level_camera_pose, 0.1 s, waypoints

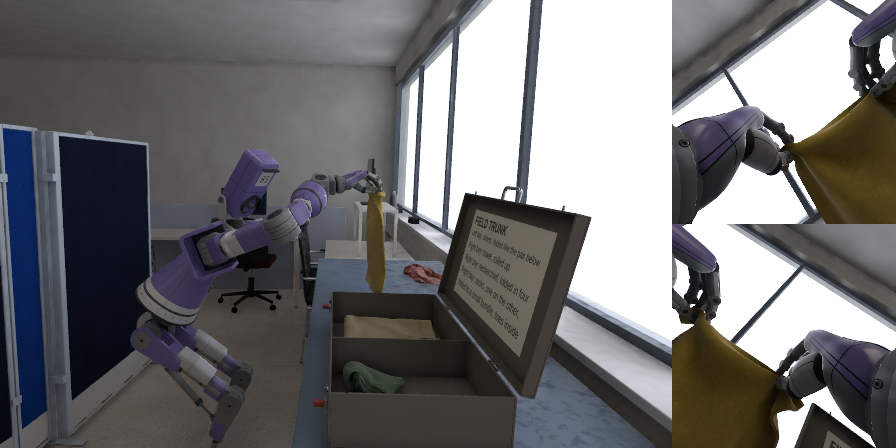R 158 80 1675, 84 53 14, 50 -85 16, 0, tips 18 46 122, 23 61 127, 3 57 126, -13 51 122. L 150 81 1853, 85 53 -5, -52 85 11, 0, tips 19 -47 122, 31 -58 125, 4 -56 125, -12 -51 122. Base. Camera 543, 0 12 99, 100 -3 0
R539520669584553514550415516000t500500500i500500500m500500500r500500500 L537520713585553495448585511000t500500500i500500500m500500500r500500500 B500500500

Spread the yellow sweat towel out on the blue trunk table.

R554520665586551505549415518000t503527484i497474488m502489494 L553520709585552495449585511000t502472483i489519491m501510495
